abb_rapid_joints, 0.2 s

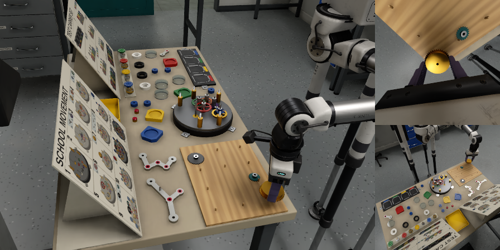R joints -104 96 93 111 85 84 21, 549 346 59, 0 -1 -100, -46 -89 1, 55. Torso joints 655. Base. Camera 926 861 702, -21 -76 -61, -97 24 4
MoveAbsJ [-104.0,96.4,93.3,111.3,84.7,84.4,20.5], vmax, fine, tool0;
g_MoveTo 55.3;
Set_torso [655.1];
Set_base [0.0,0.0,0.0];

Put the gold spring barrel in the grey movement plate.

MoveAbsJ [-104.1,97.7,91.6,111.2,83.0,85.5,20.7], vmax, fine, tool0;
g_MoveTo 45.4;
Set_base [-0.1,0.0,0.0];
